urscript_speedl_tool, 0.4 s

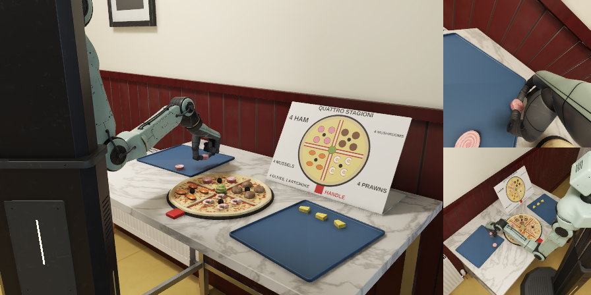R -69 496 1455, 0 100 0, 71 0 70, 11, tips 23 34 128, 24 76 130, 8 53 76, -13 51 68. Base. Camera 1390, 0 29 96, 100 1 0

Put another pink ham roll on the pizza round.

speedl(in_tool([-0.143, -0.062, -0.027, 0.00, 0.00, 0.72]), a=5)
rq_move(255)
set_thumb([0.000, 0.000, 0.000])
set_index([0.000, 0.000, 0.000])
set_middle([0.000, 0.002, -0.001])
set_ring([0.000, 0.000, 0.000])
set_base([0.000, 0.000, 0.000])
